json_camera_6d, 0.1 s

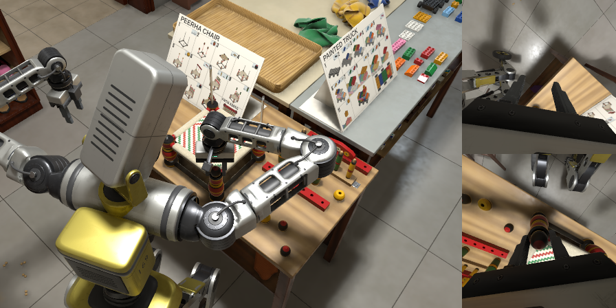R -47 53 1270, -1 62 78, -100 0 -1, 40. L -504 -133 1326, 0 62 78, 27 -75 60, 54. Base. Camera 1899, 0 -62 -78
{"right": {"position": [-0.047, 0.053, 1.270], "rotation": [0.012, 0.782, -0.623, -1.000, 0.005, -0.013], "gripper": 0.040}, "left": {"position": [-0.504, -0.133, 1.326], "rotation": [-0.962, -0.213, 0.169, 0.272, -0.754, 0.597], "gripper": 0.054}, "base": [0.000, 0.000, 0.000]}

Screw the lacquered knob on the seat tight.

{"right": {"position": [-0.047, 0.053, 1.270], "rotation": [-0.035, 0.782, -0.622, -0.999, -0.032, 0.016], "gripper": 0.040}, "left": {"position": [-0.504, -0.133, 1.326], "rotation": [-0.962, -0.215, 0.170, 0.274, -0.754, 0.597], "gripper": 0.054}, "base": [0.000, 0.000, 0.000]}
